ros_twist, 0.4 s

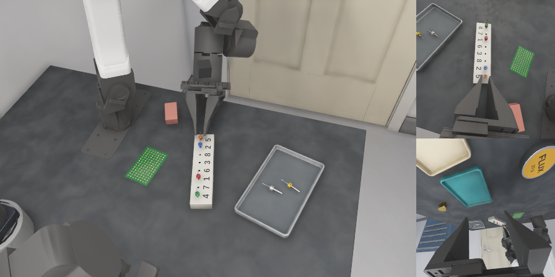R 266 -55 85, 12 55 -83, -99 16 -4, 75. L 251 296 38, 13 -64 -76, -99 -17 -3, 14. Camera 445 -138 579, -25 59 -77, 94 33 -5

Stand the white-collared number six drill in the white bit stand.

right_twist: {linear: {x: 0.000, y: 0.000, z: 0.000}, angular: {x: 0.00, y: 0.00, z: 0.00}}
right_gripper: {position: 0.075}
left_twist: {linear: {x: 0.026, y: 0.025, z: 0.066}, angular: {x: 0.24, y: -0.21, z: -0.26}}
left_gripper: {position: 0.014}
